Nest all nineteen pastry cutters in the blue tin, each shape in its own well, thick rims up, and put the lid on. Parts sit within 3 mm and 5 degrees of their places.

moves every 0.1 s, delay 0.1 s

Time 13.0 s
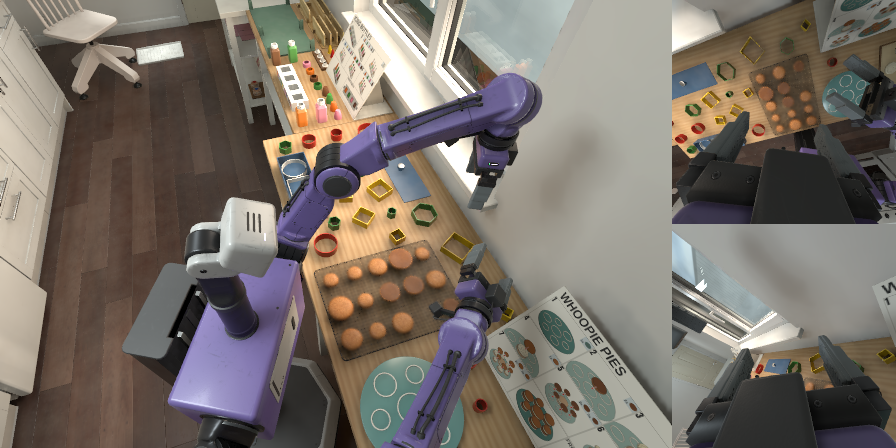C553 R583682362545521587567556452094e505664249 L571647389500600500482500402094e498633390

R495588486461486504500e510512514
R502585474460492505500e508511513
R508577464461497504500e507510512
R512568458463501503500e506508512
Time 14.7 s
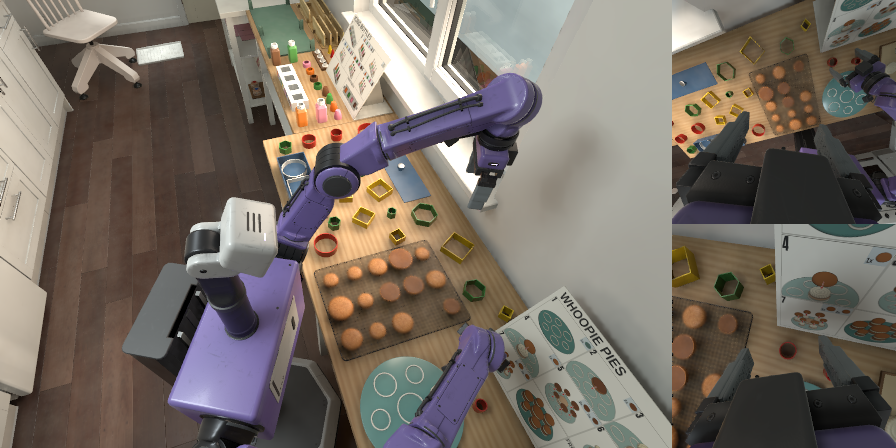C553 R590732334538587532564500423094e511671258 L572647389500600500482500402093e498633390

R501517463492500509460 L524543490498505494466
R501522452489500512488 L531554488499507492500
R501527444488500514500 L535562487498508491500
R500530444488500515500e505518494 L537565486498508490500
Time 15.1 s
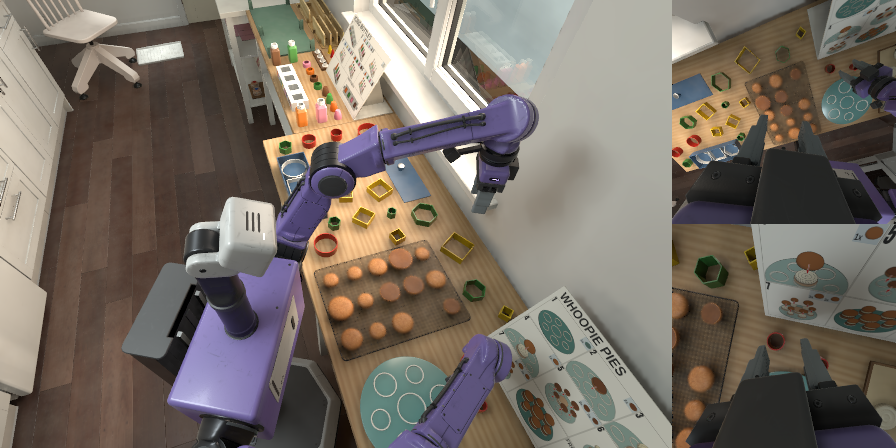C553 R590738322529593524564500423046e511674255 L579660386506600498477499403046e496632388

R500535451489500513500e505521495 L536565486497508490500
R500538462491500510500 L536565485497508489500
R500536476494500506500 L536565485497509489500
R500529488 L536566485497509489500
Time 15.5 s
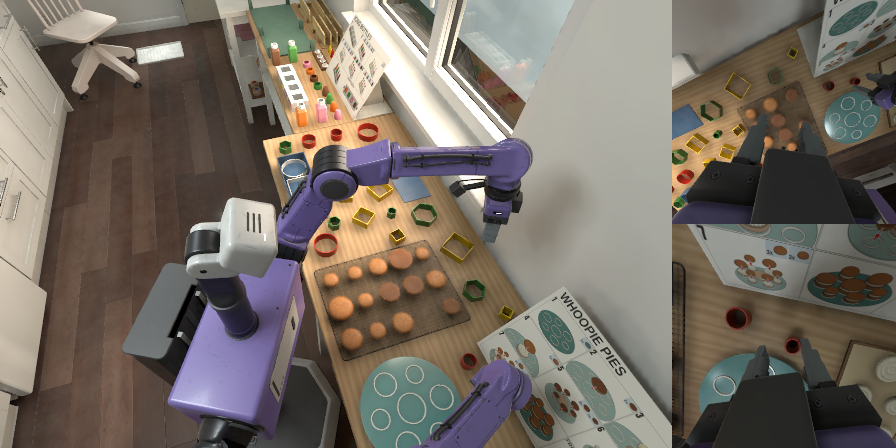C553 R590749307516598513564500423046e513681254 L591682381517598494468500405046e499633387

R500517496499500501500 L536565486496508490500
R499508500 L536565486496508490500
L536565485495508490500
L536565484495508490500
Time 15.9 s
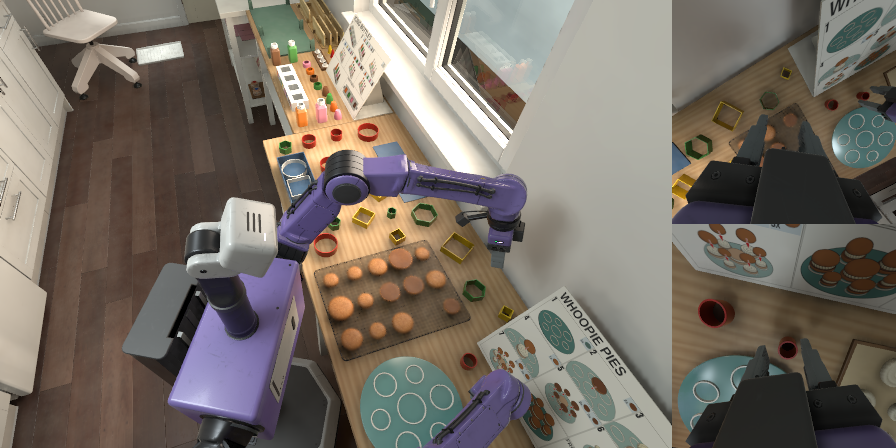C553 R590755305514598511564500423046e513682254 L603703377526596488459500409046e507638388

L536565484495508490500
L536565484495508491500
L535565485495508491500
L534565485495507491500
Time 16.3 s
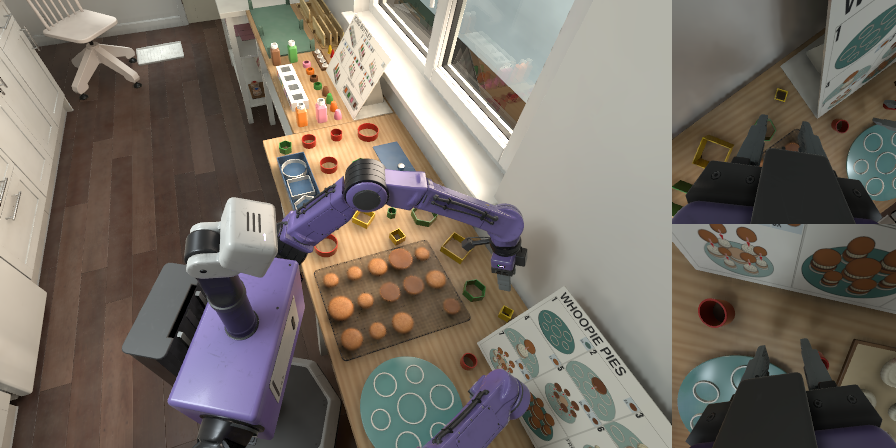C553 R590755305514598511564500423046e513682254 L615724371534592480450500413046e518648390

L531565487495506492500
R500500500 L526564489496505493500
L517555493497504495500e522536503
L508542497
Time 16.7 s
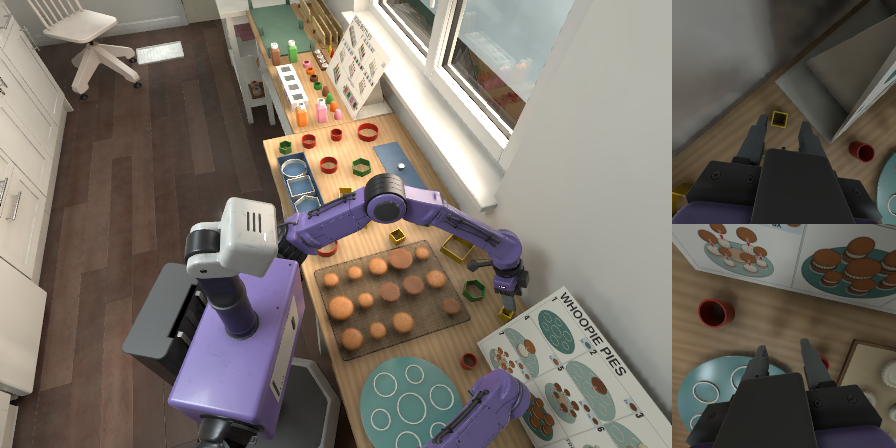C553 R590755305514598511564499423046e513682254 L624745367539588473444500417046e529662392

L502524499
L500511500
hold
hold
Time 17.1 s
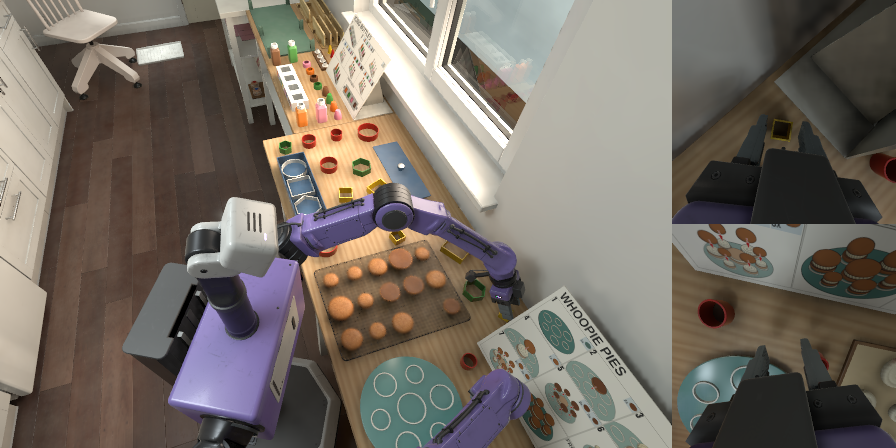C553 R590755305514598511564500423046e513682255 L626754367540587472443500418046e531666392

hold
R500489500
R500478499500499500500
R500471495500493500500
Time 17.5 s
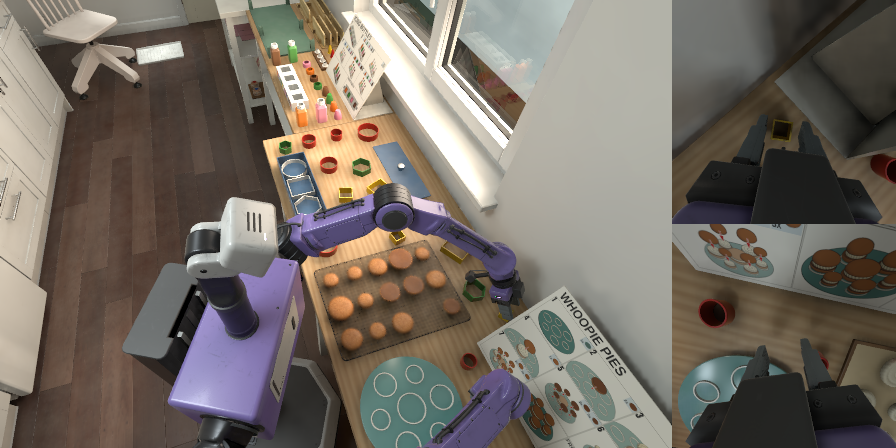C553 R590752305514598511564500423046e513681254 L626754367541587472443500418046e531666392

R499474490500486501500
R500483486500480501500
R500491485500478500492e499507487
R500498484500477500500
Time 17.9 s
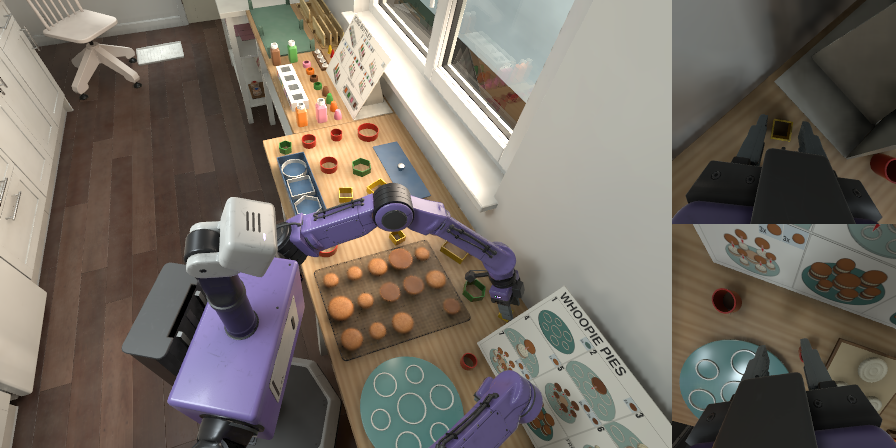C553 R590745301511598514577500437039e512680252 L626754367541587472443500418046e531666392

R500500484500477500500
R499500484500476500500
R499500484500476500500
R499502484500477500500
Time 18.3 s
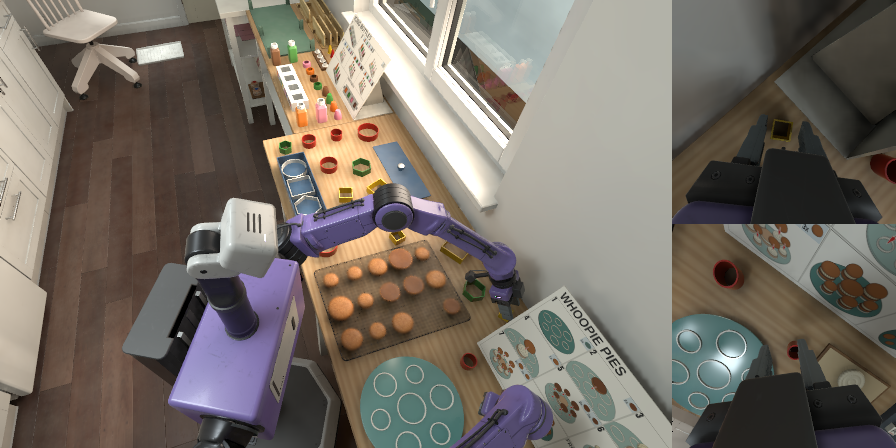C553 R590745296508598516592500460038e512683248 L626754367541587472443500418046e530666392

R500505483500477500500
R500511485500478500500
R500519486500480500500
R499524490500486500500
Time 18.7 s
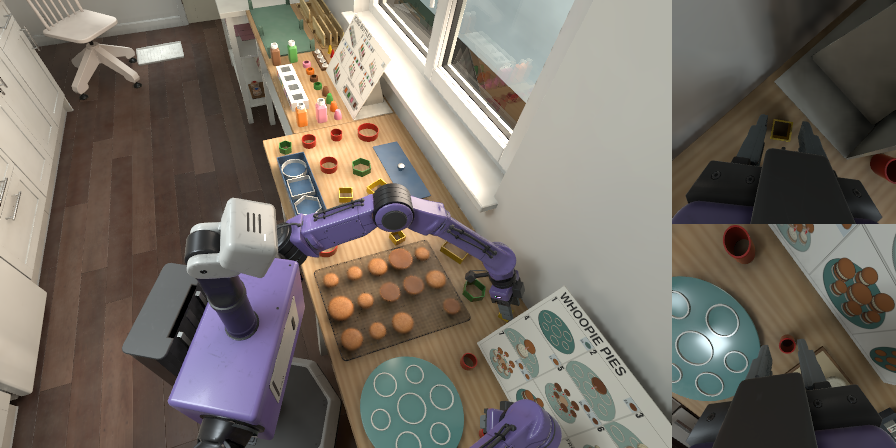C553 R590748291503598518599500484038e512687246 L626754367541587472443500418046e531666392

R500524494500492500500
R500517498
R500509500
hold
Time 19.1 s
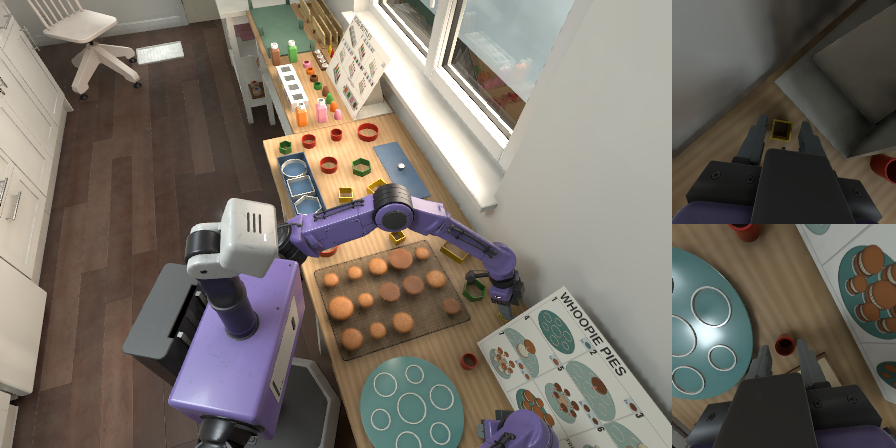C553 R590755290502598518600500491038e513690246 L626754367541587472443500418046e531666392

hold
hold
hold
R500509499e502507500 L500509500
R501517499e501512500 L500517500
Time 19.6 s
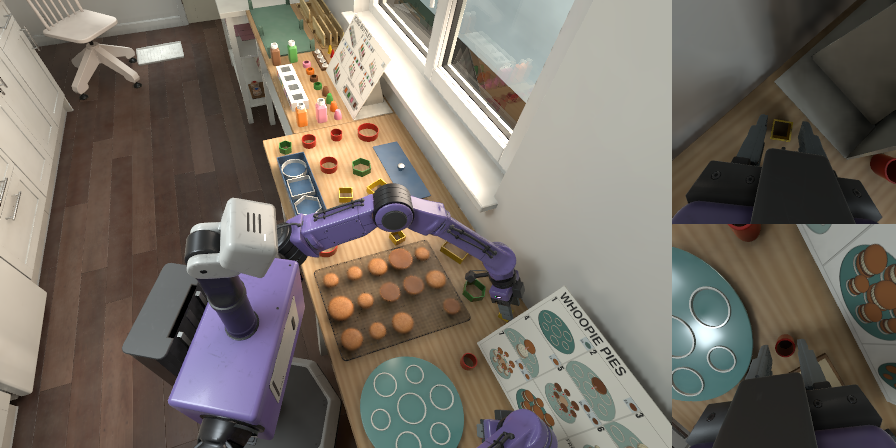C553 R590755290502598518600500491038e513690246 L626754367541587472443500418046e531666392

R501517499 L500517500500501500500
L500509500
R500502500 L500501500
hold
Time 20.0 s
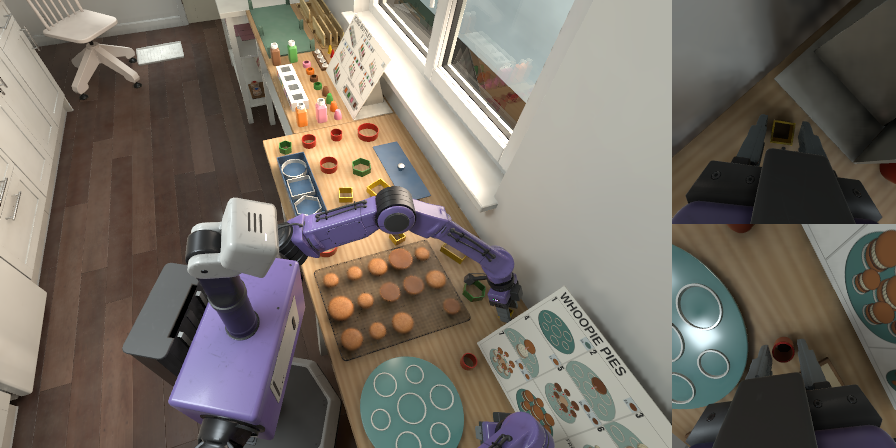C553 R591760289502598518600500491038e513693246 L626759367540587471442500419046e532668393

hold
R500500500500500500478 L500500500500500500471
hold
R500500500
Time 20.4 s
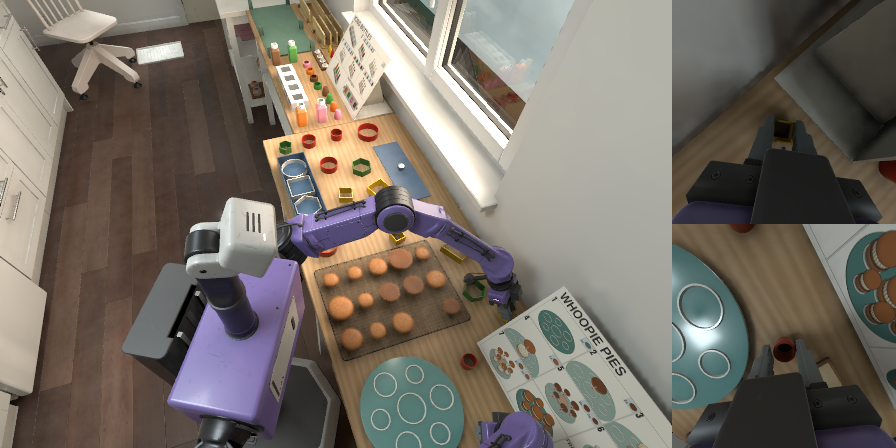C553 R590759289502598518600500491029e513693246 L626758367540587471442500419029e532668393

hold
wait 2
R500488500 L500490500
R499475501 L499478499
R492459508500501500500 L492461496500502500500
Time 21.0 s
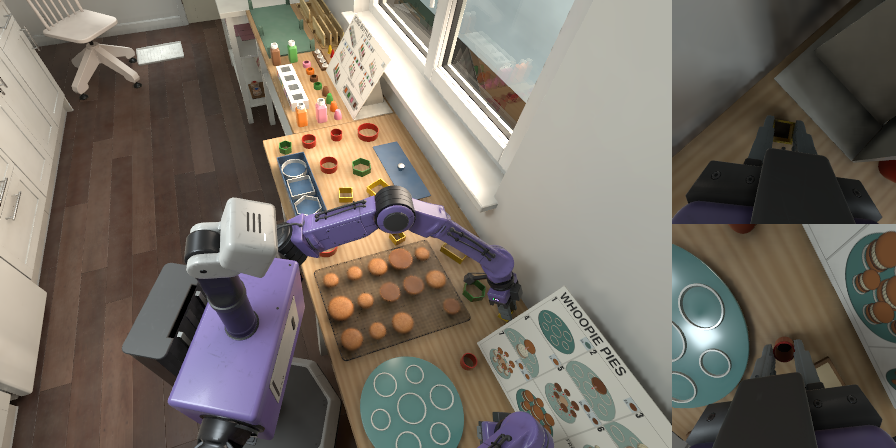C553 R590757290502598518600500491029e513691246 L626756367540587471442500419029e531667393

R481453516500502500500 L482453492500506500500
R468461529500504500500e491471487 L465458485500512500500
R457474538500505501500e490474487 L451470480500516500500
R450488545500505501500e491478490 L441484475500520500500
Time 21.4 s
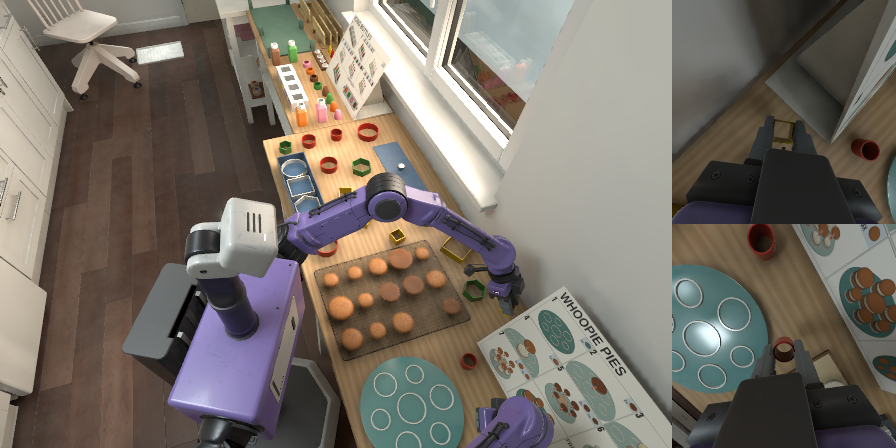C553 R582744297503598518599499488029e510682242 L617743363538587467434500425029e524655395

R448494548500505501500e492479495 L438492474500521501500
R447497548500506501500e493480500 L438495473499522501500
R446498549500506501500e495480505 L441496475499521501500
R446498549501506501500e496480510 L452496480500517501500
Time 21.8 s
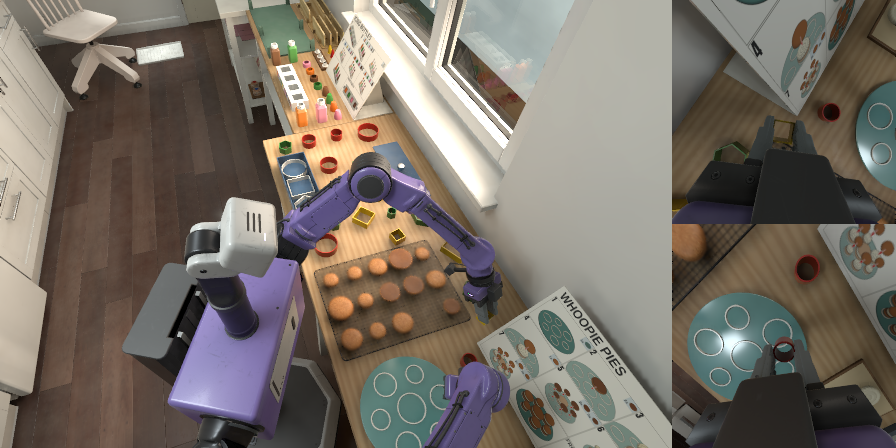C553 R565742312504598517598500481029e508675241 L597740355529587459419500442029e515647401

R446498549501506501500e497479515 L464497485500512501500
R447498548501506500500e497479519 L480499491500507500500
R447498548500506500500e498480524 L490500495500504500500
R448498547500505500500
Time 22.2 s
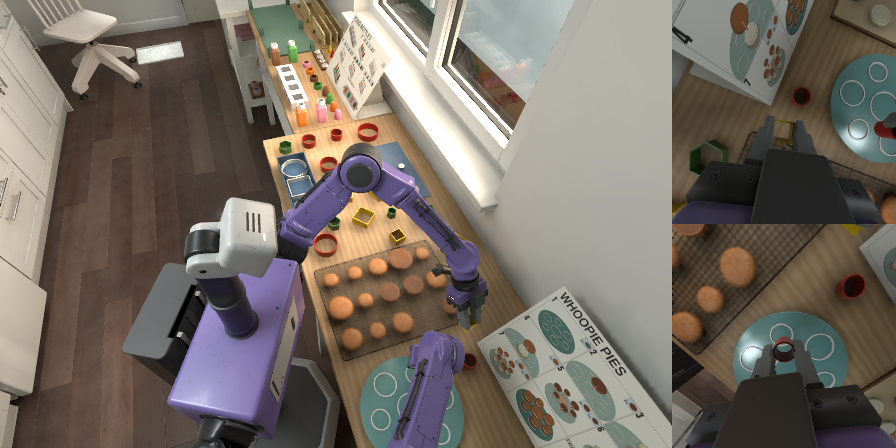C553 R548741328505598517597500474029e507668247 L588740351524587457413500451029e512644404

R451498545500505501500
R460498537500504501500
R470499527
R482499515501502500500
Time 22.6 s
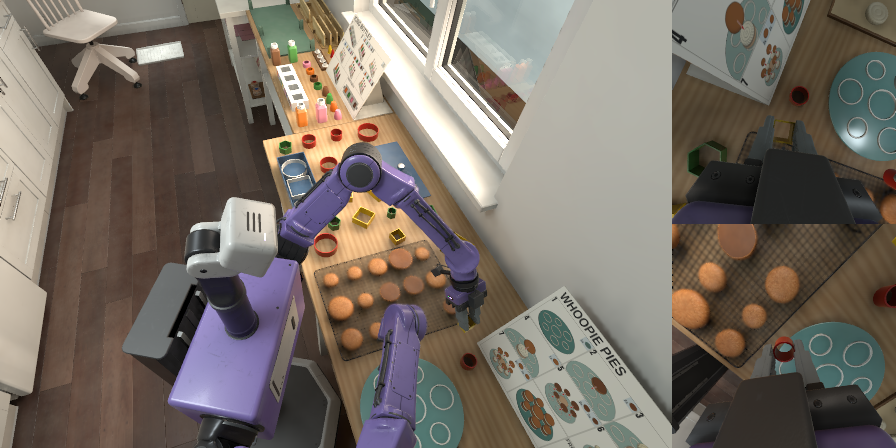C553 R534741342505599516595500469029e506662256 L587740351524587457412500452029e512644404

hold
hold
R500500500
hold
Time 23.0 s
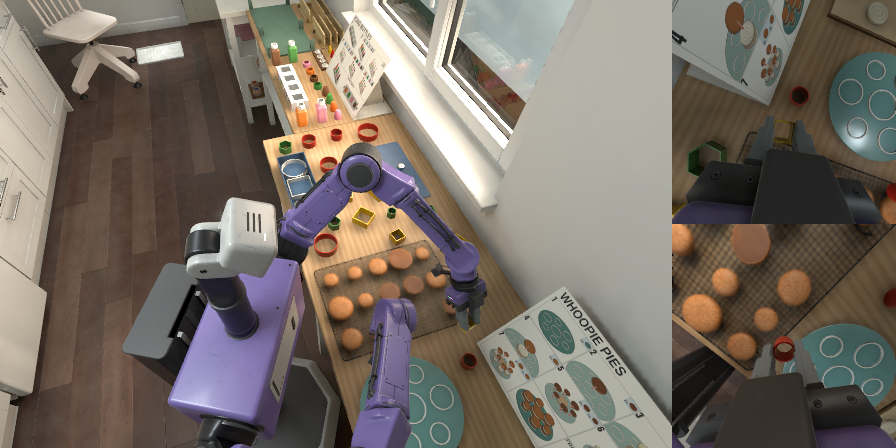C553 R532741343506598517595500468029e505661257 L588740351524587457412500452029e512644404

hold
B499500498
B494500492
B487500482
B480501471
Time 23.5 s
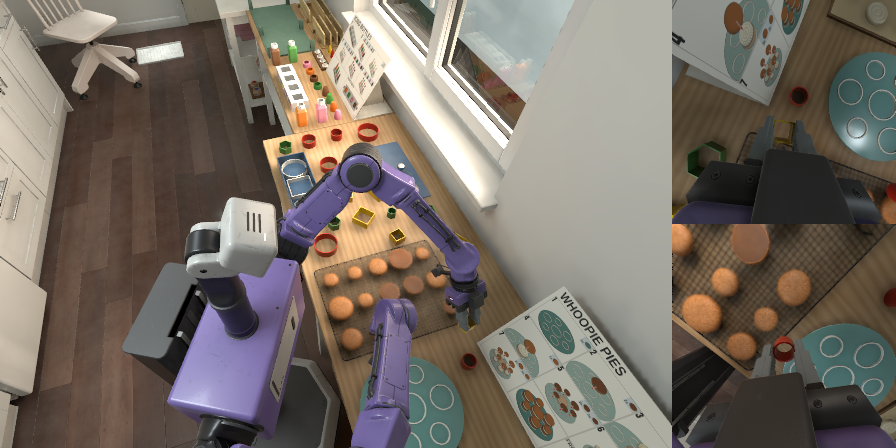C553 R531741343506598517594500467029e502661256 L587740349523587456412500453029e511644402

L498498499 B473501461
R498499499 L498498498 B467501452
B461502444
L499499499 B456503435
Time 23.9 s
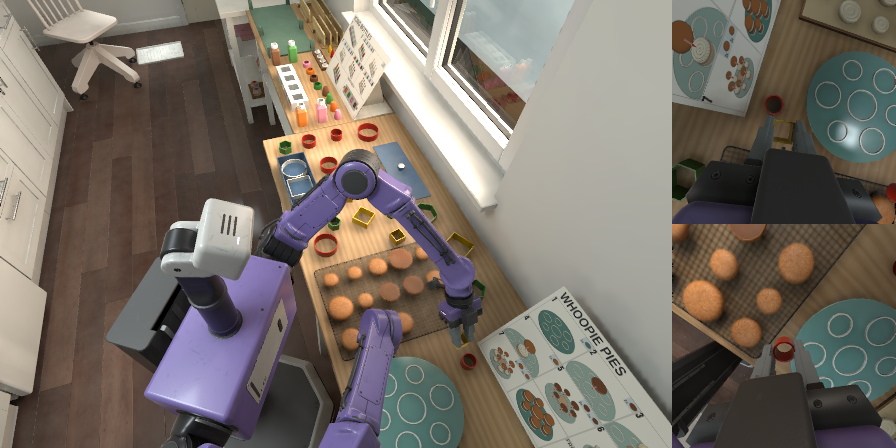C553 R521741334508598516590500457029e480661252 L577740335518587454407500463029e508644395

R499499499 B451503429
R498499499 B447504425
B443504419
B441505414
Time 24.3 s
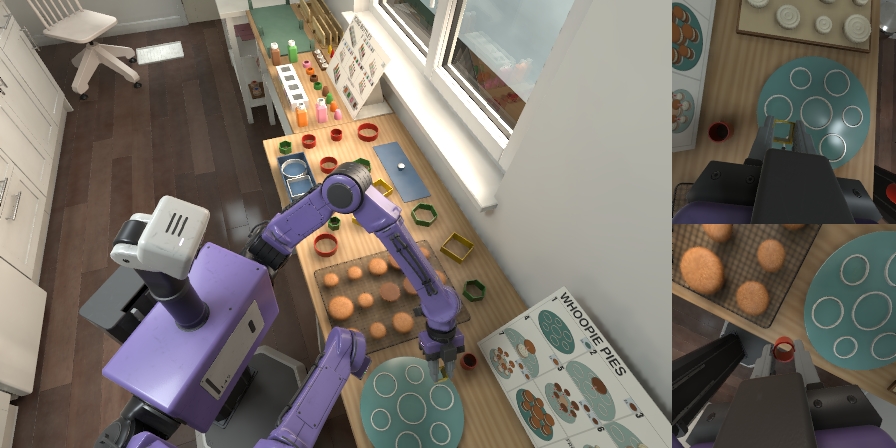C553 R501741323511598515580500440029e443661250 L556740311509587451402500482029e500644385

L499499500 B440505413
B439505411
R500500500 B439505413
B440505414
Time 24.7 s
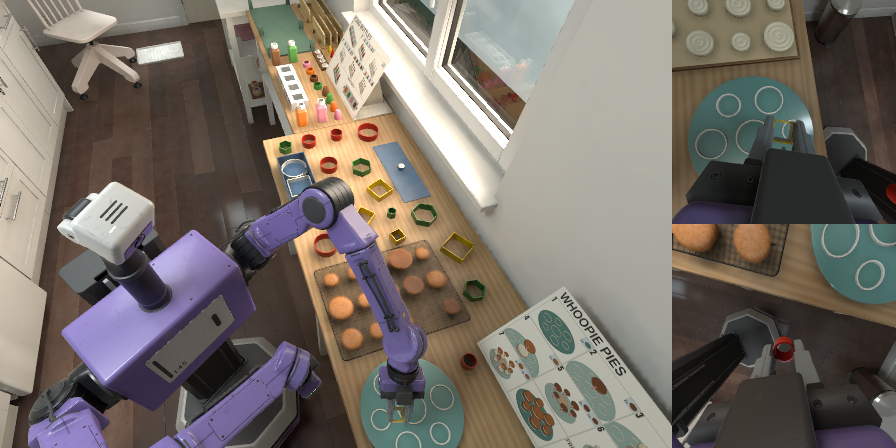C553 R474741315514598512563500422029e400661258 L525740290497587451400500507029e488644375

B442505416
B444504420
B447504425
B451503431
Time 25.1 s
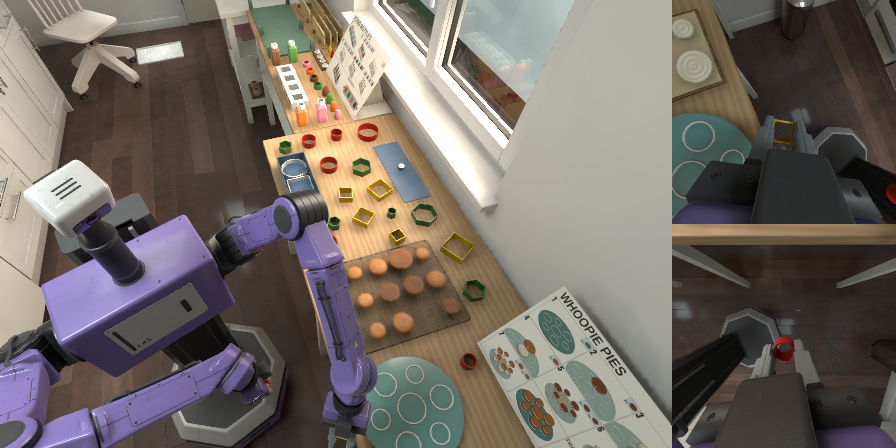C553 R447741313516598508543500410029e363661275 L491739278486587453404500529029e475644369

L501500501 B457503437
B462503446
L502501500 B468502454
R502501499 B474502465
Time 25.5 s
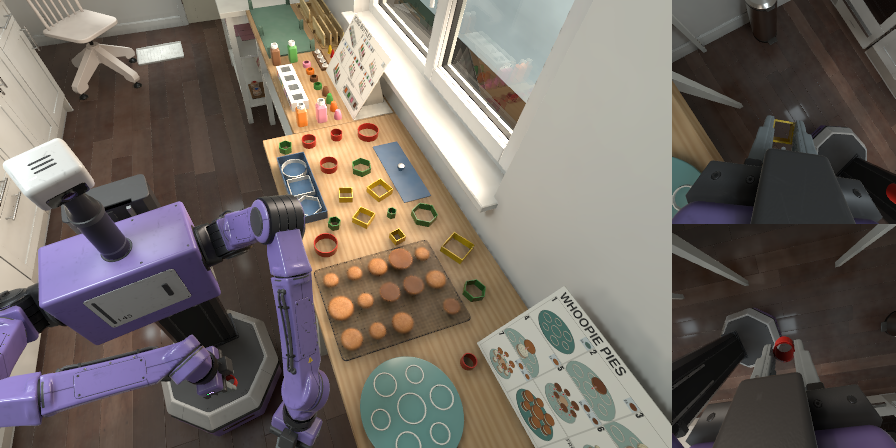C553 R428740316518598505527500404029e340661292 L465739274478587456411500545029e466644367

B482501475
R502501500 L502501500 B489501483
R502501500 L503501500 B495501493
B494501503
